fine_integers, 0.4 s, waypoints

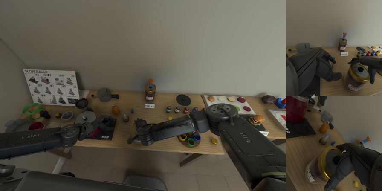R 391 69 125, 3 1 -100, 92 38 3, 81, tips 3 -16 100, 24 101 99, 4 93 104, -11 89 102, -24 85 87. L 367 208 212, 12 -73 -67, -99 -16 0, 20, tips 12 -16 105, 12 -62 106, 6 -36 62, -8 -34 56, -18 -33 50. Camera 129 12 748, 66 8 -75, 12 -99 0
39081,6863,12452,17328,25969,453,8060,257,-1589,9950,2362,10091,9867,371,9332,10376,-1076,8903,10195,-2384,8535,8713,36695,20787,21217,18776,-16034,8356,2005,1206,-1641,10469,1244,-6205,10563,566,-3606,6212,-804,-3398,5576,-1751,-3315,4991

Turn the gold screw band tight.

39170,6757,13473,17495,25856,429,8060,1126,-2240,9590,1931,10459,9485,371,9957,9931,-1080,9950,9673,-2380,9530,7981,36817,20735,21204,18779,-16038,8345,2049,1215,-1632,10471,1242,-6197,10561,564,-3607,6223,-808,-3407,5587,-1821,-3318,4917
